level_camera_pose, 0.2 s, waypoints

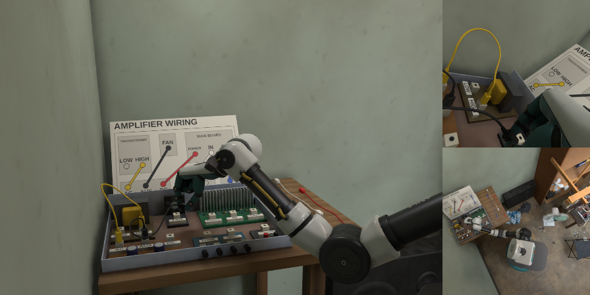R -104 350 896, -31 95 9, -81 -31 49, 1, tips 15 35 123, 16 58 124, 7 45 63, -11 43 56, -22 42 51. Base. Camera 440, -1 22 98, 100 2 0
R474588474469595509419469549001t500500500i500500500m500500500r500500500l500500500 B500500500

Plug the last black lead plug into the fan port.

R473585477457590502432466565000t502511496i502489496m500499500
